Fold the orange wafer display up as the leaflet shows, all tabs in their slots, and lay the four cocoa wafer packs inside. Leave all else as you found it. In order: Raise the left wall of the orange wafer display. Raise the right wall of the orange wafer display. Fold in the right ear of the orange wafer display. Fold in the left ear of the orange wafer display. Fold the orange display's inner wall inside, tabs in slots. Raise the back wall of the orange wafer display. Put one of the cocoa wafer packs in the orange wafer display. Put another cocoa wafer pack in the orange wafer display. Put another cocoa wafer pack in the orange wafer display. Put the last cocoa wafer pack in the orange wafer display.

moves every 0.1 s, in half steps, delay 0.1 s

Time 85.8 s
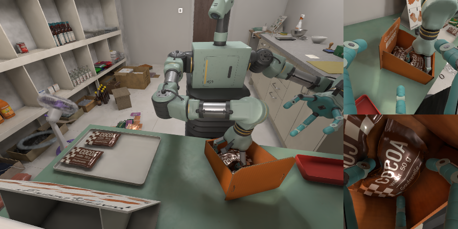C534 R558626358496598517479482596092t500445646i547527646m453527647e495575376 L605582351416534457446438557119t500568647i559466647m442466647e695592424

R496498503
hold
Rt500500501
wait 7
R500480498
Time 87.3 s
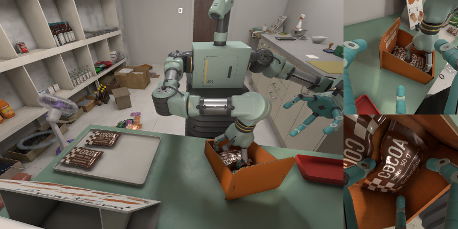C534 R558620357496598517479483596092t500445647i547527646m453527647e495571375 L605582351416534457446438557119t500568647i559466647m442466647e695592424

R491374465t500498500i502501500m498501500e518402502
R457388464e489418508
R416416461t500497500i502501500m498501500
R380452464
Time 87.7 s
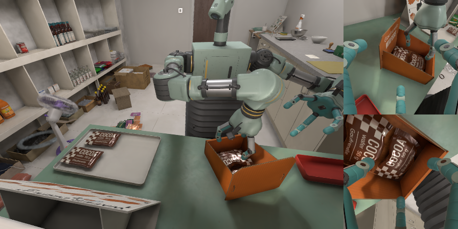C534 R555602351496598517479483596096t500444647i549528646m451528647e497557375 L605582351416534457446438557119t500568647i559466647m442466647e695592424

R358476467t500498500i503501500m498501500
R349492476498504500500i502501500
R347498487498506500500t500498500i502501500m498501500
R347500501496510501500
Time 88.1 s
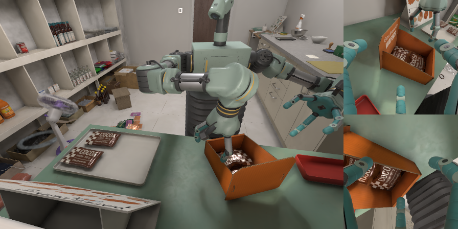C534 R531598345497599517480483597101t500441647i551529647m449529647e479551380 L604582351416534457446438557119t500568647i559466647m442466647e695592424

R349504515494514501500t500497500i502501500m497501500e380510553
R348506525494516501500e379516561
R348508529494516501500t500498500i502502500m498501500e382518569
R349506531494516501500i502501500e393512571
